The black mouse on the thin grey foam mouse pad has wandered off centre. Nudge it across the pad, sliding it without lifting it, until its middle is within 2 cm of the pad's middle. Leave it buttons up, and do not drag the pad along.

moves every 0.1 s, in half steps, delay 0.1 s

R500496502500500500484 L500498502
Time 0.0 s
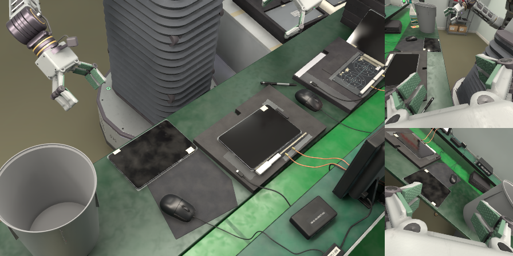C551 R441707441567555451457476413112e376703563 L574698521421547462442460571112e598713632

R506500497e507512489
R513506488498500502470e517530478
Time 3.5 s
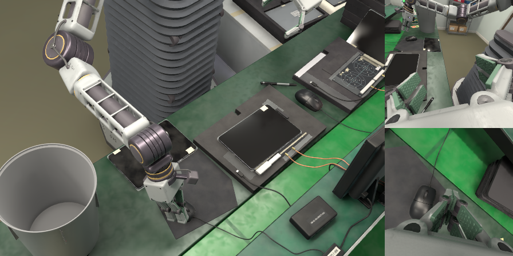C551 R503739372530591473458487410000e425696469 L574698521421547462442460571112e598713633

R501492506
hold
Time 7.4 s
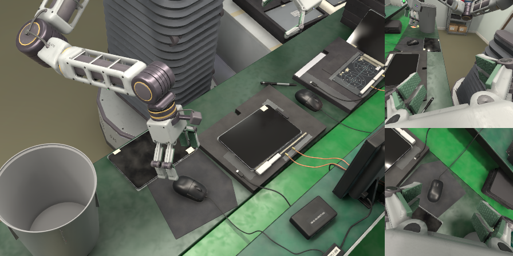C551 R503716399531591472457487411112e407691473 L574698521421547462442460571112e598713632

R501496504
hold
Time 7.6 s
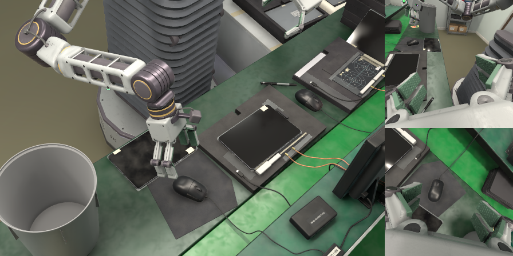C551 R503716399531591472457487411112e407691473 L574698521421547462442460571112e598713632

hold
hold
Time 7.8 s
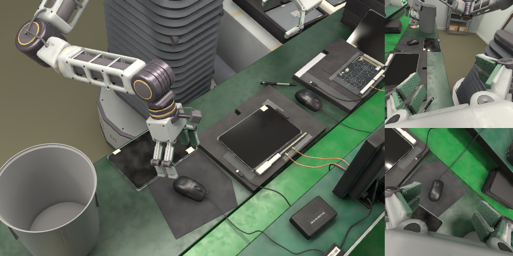C551 R503716399531591472457487411112e407691473 L574698521421547462442460571112e598713632

hold
hold
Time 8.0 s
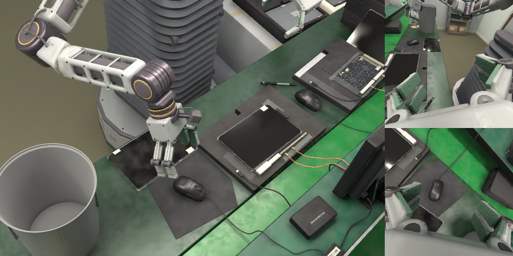C551 R503716399531591472457487411112e407691473 L574698521421547462442460571112e598713632

hold
hold
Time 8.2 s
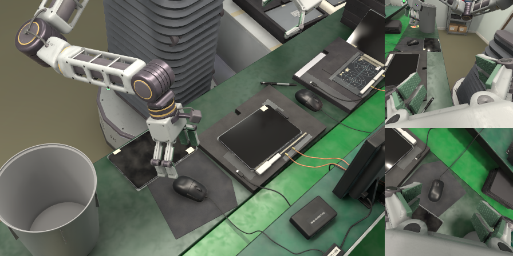C551 R503716399531591472457487411112e407691473 L574698521421547462442460571112e598713632

done
